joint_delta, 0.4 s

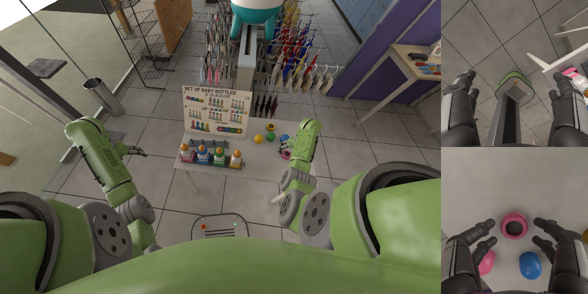R joints 33 15 22 55 144 112 52, 484 -455 45, 0 0 -100, 51 86 0, 64, tips 18 -40 146, 18 40 146, -18 40 146, -18 -41 147. L joints 31 -25 79 59 120 148 -140, 410 395 216, 0 0 -100, 67 -75 0, 126, tips 18 74 147, 18 -74 147, -18 -74 147, -18 74 147. Torso joints 756. Base. Camera 99 -6 846, 50 -4 -87, -8 -100 0

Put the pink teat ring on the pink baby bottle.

R500524460473531437531485t500506500i500492500m500492500r500508500 L500500503498497503497500 B500500500
